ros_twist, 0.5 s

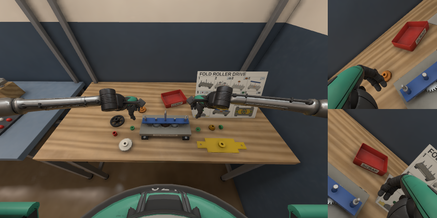R 464 -168 159, -1 4 -100, 100 9 0, 45, tips 15 16 124, 24 77 125, 6 77 125, -10 40 65, -22 39 59. L 453 149 160, 0 -4 -100, -100 10 -1, 45, tips 15 -17 124, 24 -77 125, 6 -77 125, -10 -40 65, -21 -39 59. Base. Head 0 47. Camera 90 0 604, 66 0 -75, 0 -100 0

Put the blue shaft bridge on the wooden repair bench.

right_twist: {linear: {x: 0.001, y: 0.075, z: -0.006}, angular: {x: 0.02, y: 0.00, z: -0.15}}
right_gripper: {position: 0.045}
right_thumb: {thumb_x: 0.000, thumb_y: 0.000, thumb_z: 0.000}
right_index: {index_x: 0.000, index_y: 0.000, index_z: 0.000}
right_middle: {middle_x: 0.000, middle_y: 0.000, middle_z: 0.000}
right_ring: {ring_x: 0.000, ring_y: 0.000, ring_z: 0.000}
right_little: {little_x: 0.000, little_y: 0.000, little_z: 0.000}
left_twist: {linear: {x: 0.022, y: -0.074, z: -0.005}, angular: {x: 0.00, y: 0.01, z: 0.16}}
left_gripper: {position: 0.045}
left_thumb: {thumb_x: 0.000, thumb_y: 0.000, thumb_z: 0.000}
left_index: {index_x: 0.000, index_y: 0.000, index_z: 0.000}
left_middle: {middle_x: 0.000, middle_y: 0.000, middle_z: 0.000}
left_ring: {ring_x: 0.000, ring_y: 0.000, ring_z: 0.000}
left_little: {little_x: 0.000, little_y: 0.000, little_z: 0.000}
cmd_vel: {linear: {x: 0.000, y: 0.000}, angular: {z: 0.000}}
head: {pan: 0.00, tilt: 0.00}
